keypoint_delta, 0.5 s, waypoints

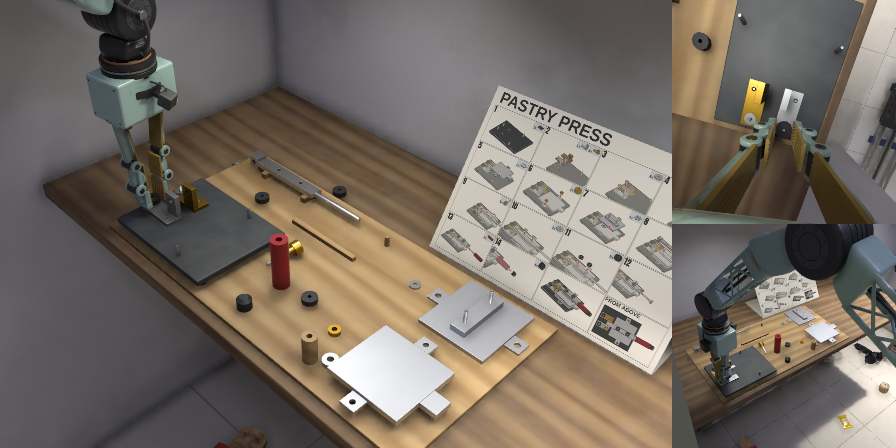R -331 775 1136, 0 100 0, -61 0 -79, 27. Base. Camera 844, 0 60 80, 100 0 0

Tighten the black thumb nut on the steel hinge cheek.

R500500501491500465508500534 B500500500
